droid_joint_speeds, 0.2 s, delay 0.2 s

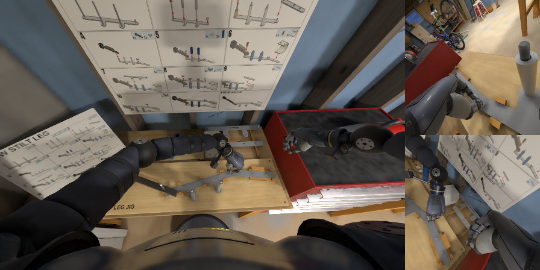R joints 16 108 -45 127 95 -18 -2, 385 -363 251, -1 9 -100, 90 43 3, 3, tips 15 38 125, 21 56 125, 4 56 125, -13 57 122, -28 58 109. L joints 57 -4 -96 61 95 -48 -62, 393 -175 36, 1 0 -100, 44 90 0, 0, tips 28 -39 123, 15 -61 125, 7 -43 68, -10 -41 61, -21 -40 55. Torso joints 852. Base. Camera 124 -3 723, 59 -3 -80, -4 -100 0

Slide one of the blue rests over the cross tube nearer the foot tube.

[0.00, 0.03, -0.02, 0.03, -0.03, 0.03, 0.03, 0.97, 0.000, 0.000, 0.000, 0.000, 0.000, 0.000, 0.000, 0.000, 0.000, 0.000, 0.000, 0.000, 0.000, 0.000, 0.000, -0.13, 0.22, 0.08, 0.45, -0.65, 0.28, 0.98, 0.86, 0.006, 0.055, 0.005, -0.002, -0.051, 0.005, 0.000, 0.002, 0.013, 0.000, 0.001, 0.009, -0.002, 0.000, 0.006, 0.002, 0.000, 0.000, 0.00]
